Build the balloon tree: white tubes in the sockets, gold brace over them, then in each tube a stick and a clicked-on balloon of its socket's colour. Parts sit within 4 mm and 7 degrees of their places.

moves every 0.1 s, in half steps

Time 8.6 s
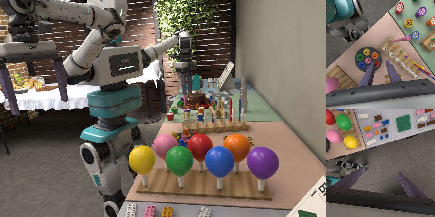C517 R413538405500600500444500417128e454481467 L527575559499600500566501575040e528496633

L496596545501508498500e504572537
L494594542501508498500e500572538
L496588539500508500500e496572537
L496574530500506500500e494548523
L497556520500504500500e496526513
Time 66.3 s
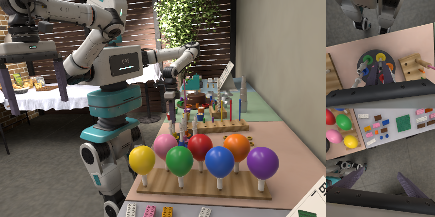C517 R413538405500600500444500417128e454481467 L504607542499600500523500597014e542517603

L499510502
L500502500
L500500500
hold
hold
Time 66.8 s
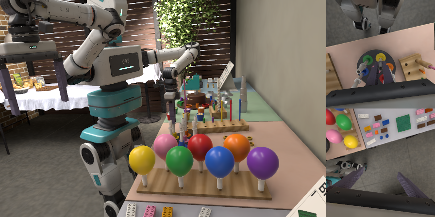C517 R413538405500600500444500417128e454482467 L504608542499600500523500597014e542517603

L500500500500500500526
hold
hold
hold
hold
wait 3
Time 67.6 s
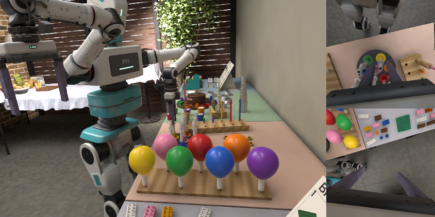C517 R413538405500600500444500417128e454481467 L504608542499600500523500597040e542517603

L503478499501502498500e498480499
L506454496499506497500e495466503
L520430485499510497500
L538418475499514497500
L561428463499516496500
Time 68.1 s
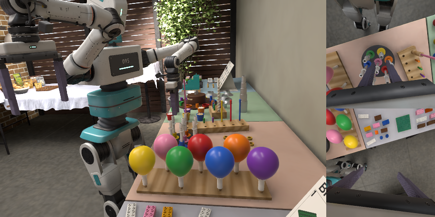C517 R413538405500600500444500417128e454481467 L509594539501600499530501595040e540509605

L582450458499516496500
L596478458499516496500
L605502463499516496500e502506494
L606524472497516495500e503514492
L606538480497514495500
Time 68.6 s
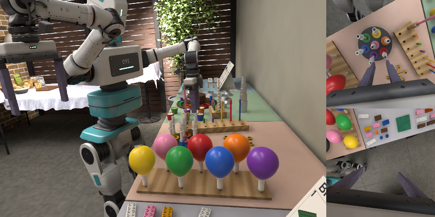C517 R413538405500600500444500417128e454482467 L537590528505600498545500589040e540509604

L602550490497514495500
L598558497497516495500
L596564503497516495500
L592568508496516494500
L588572515496516494500
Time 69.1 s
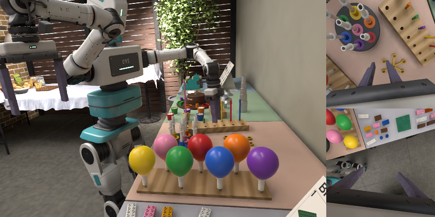C517 R413538405500600500444500417128e453482467 L563606529507600494558501582040e542519603

L584574520496516494486
L578576524498516493500
L571574526498514493500
L554564522497512495500
L536552518497510497500
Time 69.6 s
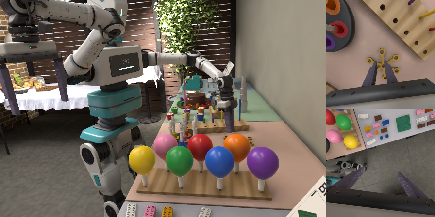C517 R413538405500600500444500417128e453482467 L580623534509599491567500574026e542530602

L518536508
L506524502
L501514498
L500510500
hold
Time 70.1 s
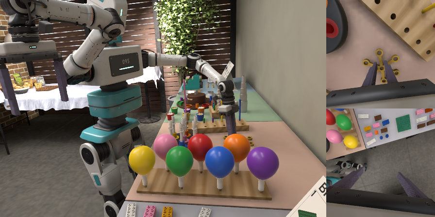C517 R413538405500600500444500417128e453482467 L583630535510599490569500573026e541533602

hold
hold
L499510502e501500496
L501520503e501506490
L502526501e499510491
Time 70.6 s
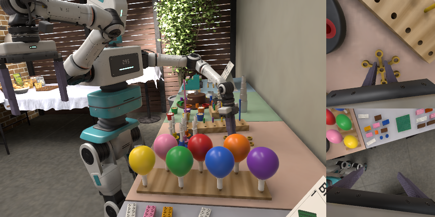C517 R413538405500600500444500417128e453482467 L583633535510599490569500573026e541534601

L500526500500500500474
L499520502
L500508500
hold
L500502500
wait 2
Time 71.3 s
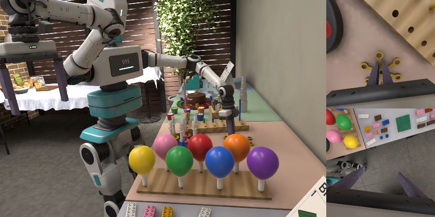C517 R413538405500600500444500417128e453482467 L583636536510599490569500573011e541536600

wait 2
L500494500
L500482500
L494454500
L482428498
L464414501
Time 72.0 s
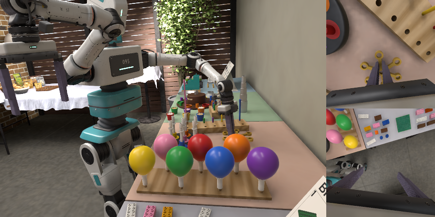C517 R413538405500600500444500417128e453482467 L581627536510599490569500573011e542531603

L449414500
L439418501
L429424499
L420430499
L415438501e494462519
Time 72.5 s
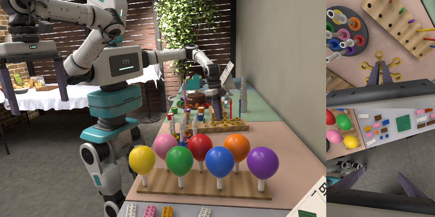C517 R413538405500600500444500417128e453482467 L564605536511599490569500573011e541520613

L413446501
L409450501
L403458499
L401466501
L399474500
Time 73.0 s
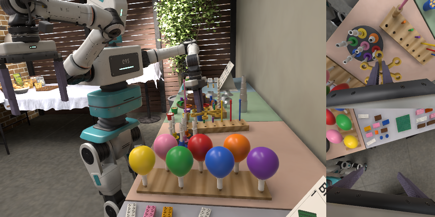C517 R413538405500600500444500417128e454482467 L539593536511599490569500573011e539512616

L399480498
L401492499e502480469
L408502499499498502500e503484465
L428510501
L453516501
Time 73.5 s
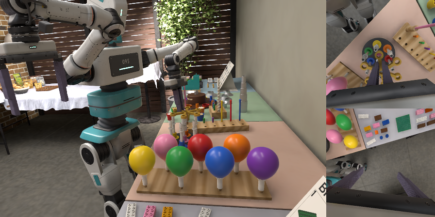C517 R413538405500600500444500417128e453482467 L515591536511599490568500573011e540509608

L477520499
L492520499
L500516500
L500510500
hold
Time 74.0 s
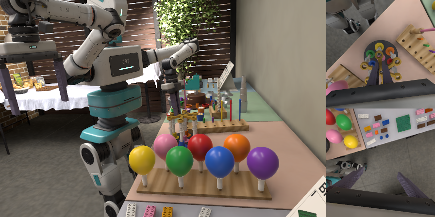C517 R413538405500600500444500417128e453482467 L511596536510599490568500573011e541511606

hold
hold
L502510501
L502522501
L500528500
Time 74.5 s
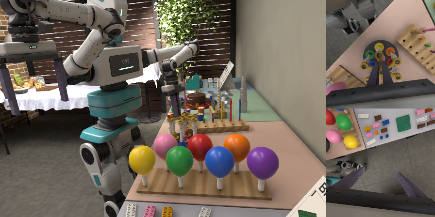C517 R413538405500600500444500417128e453482467 L511598536510599490568500573011e541512605

L500528500
L500528500501500498500
L500528500
L501526498
L500522500500502500500
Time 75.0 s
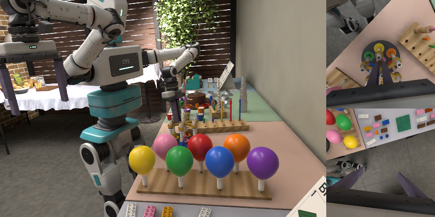C517 R413538405500600500444500417128e453482467 L511606536511599491568500573011e542517603

L500514500
L500504500500500500500
hold
hold
L500500500500500500515
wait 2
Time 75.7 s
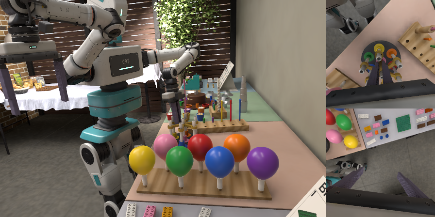C517 R413538405500600500444500417128e453482467 L511607536510599491568500573017e542518603

hold
hold
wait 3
L502480501500494500510
L508456501500486500500
L526432504501478498500
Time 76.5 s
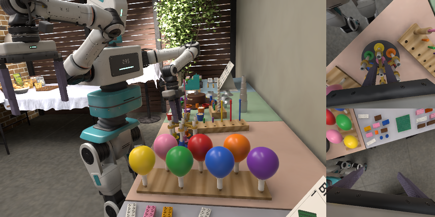C517 R413538405500600500444500417128e453482467 L512603536511599491565500576026e541515604

L547424509501470498500e491456535
L573438520500468500500
L593464531500468500500
L600492542501466498500
L597510549501466498500
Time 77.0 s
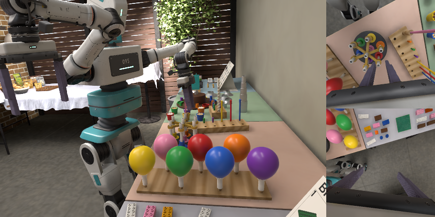C517 R413538405500600500444500417128e454482467 L532590542514599494540500592036e538511618

L592526560501466498500
L585534566499466497500e482520555
L577540572499466496500e480518554
L571544577501466496500
L563548582501466498500
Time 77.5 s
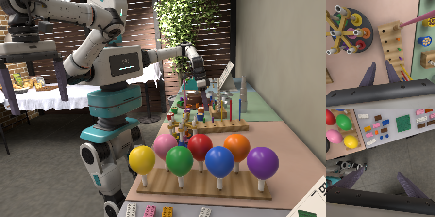C517 R413538405500600500444500417128e453481467 L555599561516599499508500600036e533517634

L554550583501468498500
L546550585501468498500
L538550582501468498500
L526544568501474498500
L514534547501482498500
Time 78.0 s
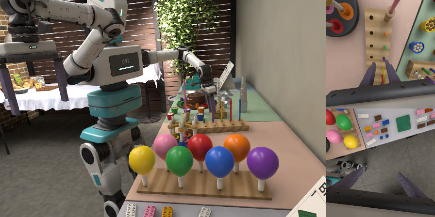C517 R413538405500600500444500417128e454481467 L566613582516599504479500598036e527523645

L505526523
L500522506501498498500
L500514500
L501508498
hold
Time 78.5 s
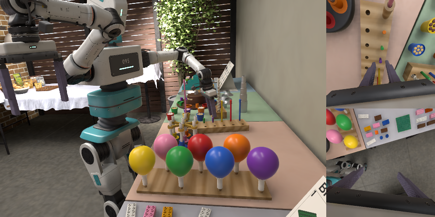C517 R413538405500600500444500417128e454481467 L567618585517598505476499597036e526524646

hold
hold
L498512499
L498524499
L500530500
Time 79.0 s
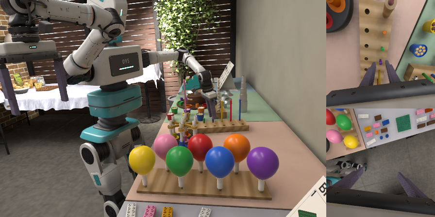C517 R413538405500600500444500417128e454481467 L567621585517598505476499597036e527525645

L500528500497500501464e507500492
L500520500
L500508500
L498504499
hold
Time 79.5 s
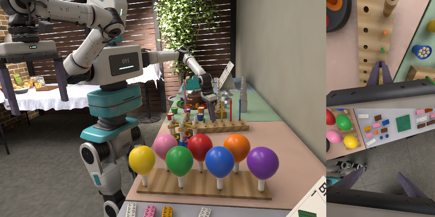C517 R413538405500600500444500417128e454481467 L567625585517599504476500597011e528525644

hold
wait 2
L500488500
L500472500
L500458500
L501454498
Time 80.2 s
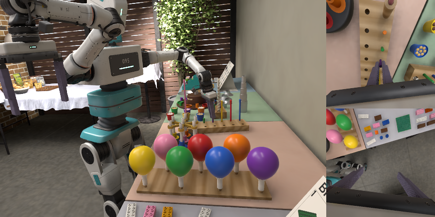C517 R413538405500600500444500417128e454481467 L567621585517599504476500597010e527524645

L502458482500498500500
L502466463
L500464437
L496458418
L488456410500498500500e539476429
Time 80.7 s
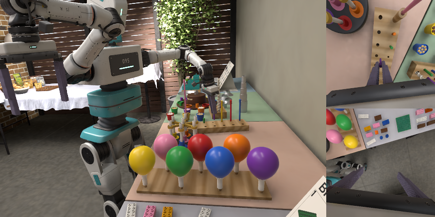C517 R413538405500600500444500417128e454481467 L566608573517599504475500597010e532521638

L482458408500498500500e534470425
L476458408500498500500e529476425
L468458411e523482430
L460458413e520478429
L454460415500498500500e515476425
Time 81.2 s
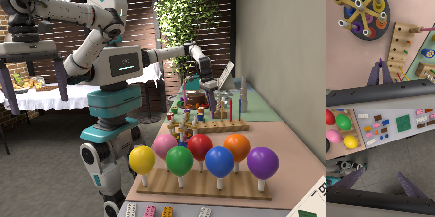C517 R413538405500600500444500417128e454482467 L560598550516599505473500596010e539514617

L449460418
L444462422
L438464427498498499500
L432464431
L430470439
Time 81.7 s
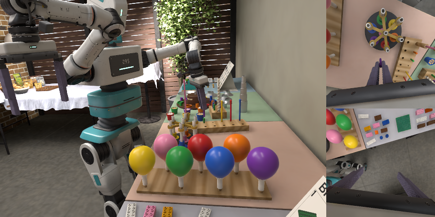C517 R413538405500600500444500417128e454482467 L543586527517598505471500596010e540508597

L433476448e491478440
L445486463499498502500
L463498479
L482510492
L494518498
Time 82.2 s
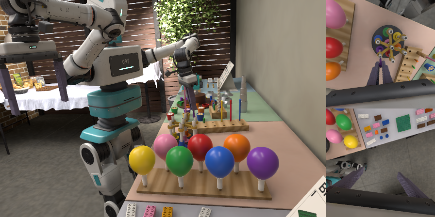C517 R413538405500600500444500417128e454482467 L530583518517598505470500596010e539505587

L500516500
L500510500
hold
hold
hold
L503502499
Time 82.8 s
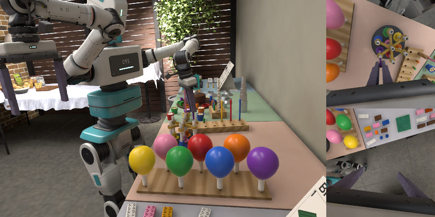C517 R413538405500600500444500417128e453482467 L530586518516599505471500596010e539507586

L503506499499500502500
L501514498
L500520500
L500524500
L500524500
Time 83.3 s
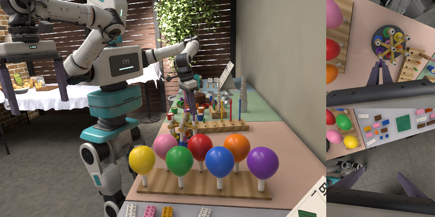C517 R413538405500600500444500417128e453482467 L530590518515599505471500596010e539509586

L500522500
L500520500
L500512500
hold
hold
L500500500500500500526
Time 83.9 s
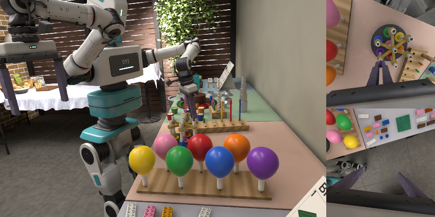C517 R413538405500600500444500417128e453482467 L530594518516599505471500596010e540511585

hold
hold
hold
hold
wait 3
L517496506499494502500
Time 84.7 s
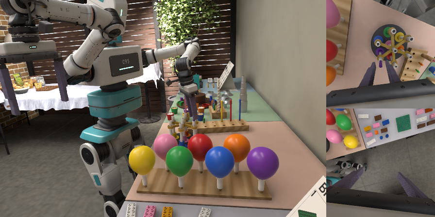C517 R413538405500600500444500417128e453482467 L530594518516599505471500596036e540511585

L539494511499486502500
L566498524499474504500
L587504537499466504500
L593510550497464503500
L588512559497464503500e503506554
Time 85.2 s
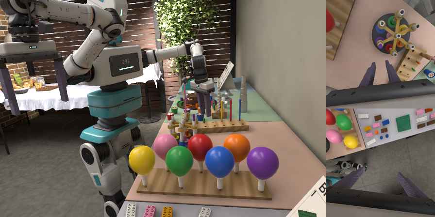C517 R413538405500600500444500417128e453482467 L549594526511599506448500586036e541513595

L580516571497462503500
L568518580497462503500
L552522591497462503500
L535524598497462503500
L514526604497462503500
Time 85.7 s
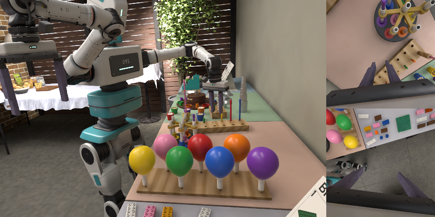C517 R413538405500600500444500417128e453482467 L565600549505600506421500562036e540517615

L497528604495462503500
L479530602495462503500
L467530599497462503500
L457532591497464501500
L454536582497466501500
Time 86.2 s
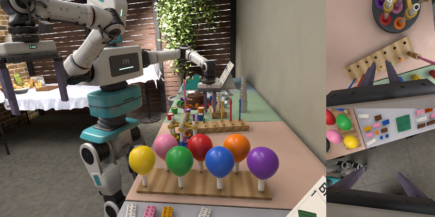C517 R413538405500600500444500417128e453482467 L559608576501600502405500530036e530522641

L461538561497472501500
L473536537497478501500
L486530516
L496524505
L500516500
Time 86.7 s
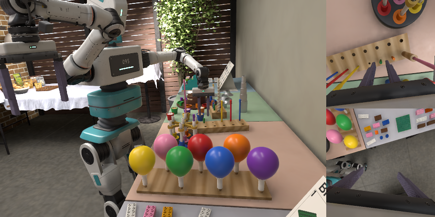C517 R413538405500600500444500417128e453482467 L553617585500600500401500515036e523525650

L500508500
hold
hold
hold
L500512500e505496497
L500524500500498500500e506498494
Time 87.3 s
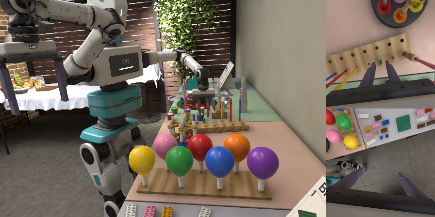C517 R413538405500600500444500417128e453482467 L553619585500600500401500515036e524525649

L500530500e506502494
L497530501498500499464e504504495
L499520502
L500510500
hold
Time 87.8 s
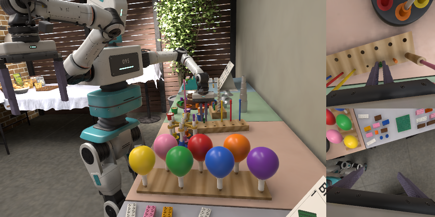C517 R413538405500600500444500417128e454481467 L553625585500600500401500514011e525525648

hold
hold
hold
L500488500
L500472500
L500458500
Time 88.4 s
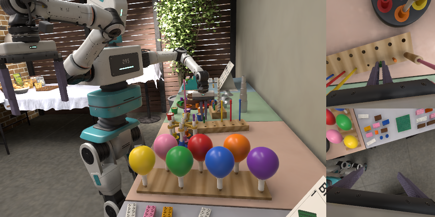C517 R413538405500600500444500417128e454482467 L553621586500600500401501514010e524525649

L499454497
L496456480501498503500
L492462460501496503500
L485458436500496500500
L475454418500496500500
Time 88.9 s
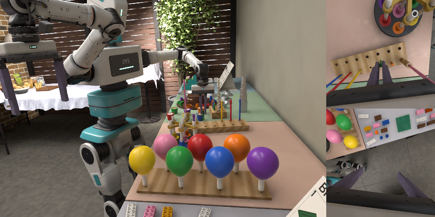C517 R413538405500600500444500417128e454482467 L550609575500600500401500512010e526523646

L466450411500494500500
L460450411500494500500e537470432
L455452413500494500500
L449454418500494500500
L442454422497494501500
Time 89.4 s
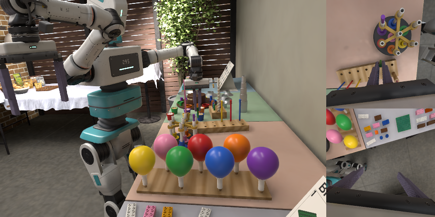C517 R413538405500600500444500417128e453482467 L538596551500600500400500506010e536516627

L437454424497494501500
L432456427500494500500
L426460431500494500500e511464422
L420462437499494502500
L416464442499494502500
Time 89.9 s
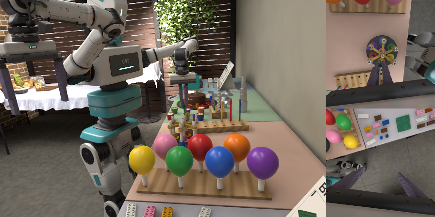C517 R413538405500600500444500417128e454481467 L518584533500600500400500500010e540507606

L413474450499494502500
L417482460498494499500
L435500472
L458516486499498502500
L481522494
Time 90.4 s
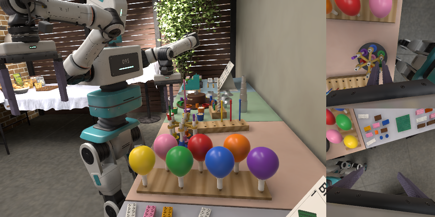C517 R413538405500600500444500417128e454482467 L501583525500600500400500496010e539504589

L494520498
L500516500
L500510500
hold
hold
L502500501
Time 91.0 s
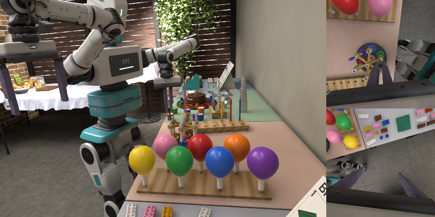C517 R413538405500600500444500417128e454482467 L500586525500600500400500496010e539506588

hold
hold
L500502500
L499506502
L499514502
L500520500
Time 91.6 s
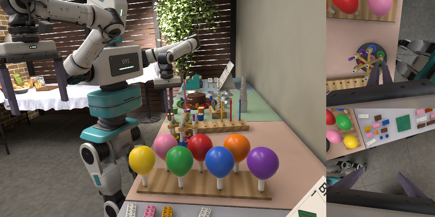C517 R413538405500600500444500417128e454482467 L500588525500600500400500496010e539506588

L500524500
L500524500
L500522500e498502493
L500520500e499502496
hold
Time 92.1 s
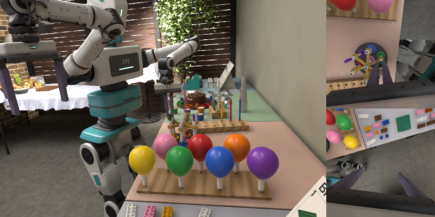C517 R413538405500600500444500417128e453482467 L500594525500600500400500496010e539509587

L500504500
hold
hold
L500490500
L500478500
L500472500
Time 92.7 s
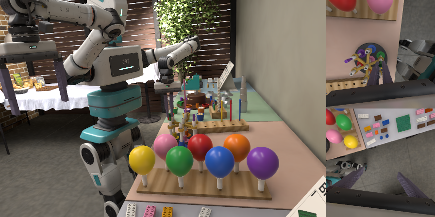C517 R413538405500600500444500417128e453482467 L500593525500600500400500496010e539508587

L500472500
L500472500
L500474500
L500486500
hold
